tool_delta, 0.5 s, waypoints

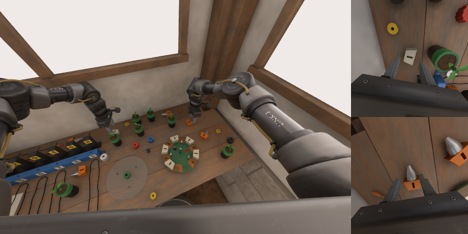R 123 645 525, 0 100 0, 29 0 -96, 50. L -409 622 431, 0 100 -1, 13 -1 -99, 50. Base. Head -3 50. Camera 1525, 0 77 64, 100 0 0

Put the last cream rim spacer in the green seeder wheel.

R500500500 L500500553501500501500 B500500500 E500500
